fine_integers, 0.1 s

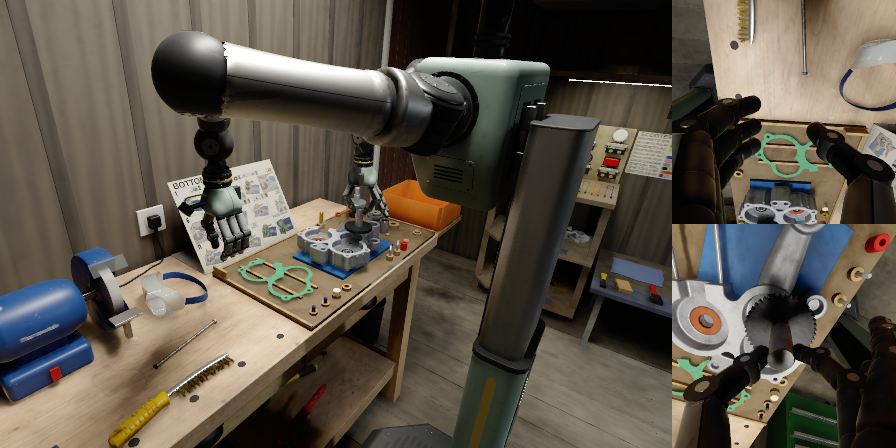R 409 -127 188, -2 0 -100, -86 -50 2, 18, tips 0 -21 144, 23 82 144, 0 14 146, -23 83 143. L 451 371 231, -1 0 -100, 100 -1 -1, 42, tips 0 31 144, 23 -30 146, 0 -29 146, -23 -29 146. Base. Camera -198 833 632, 54 -74 -40, -80 -60 4
40908,-12683,18837,27143,-15582,-213,1753,0,-2123,14385,2303,8216,14373,0,1401,14565,-2303,8341,14345,45140,37087,23126,-22243,-22123,81,4203,0,3077,14448,2303,-2962,14626,0,-2897,14631,-2303,-2933,14650,0,0,0

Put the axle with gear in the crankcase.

40431,-8296,18564,27209,-15605,-230,294,0,754,12931,2303,8267,14344,0,-2729,11688,-2303,8751,14031,45110,37134,23168,-22245,-22125,75,4209,0,3147,14435,2303,-2938,14623,0,-2866,14624,-2303,-2913,14649,1,0,2
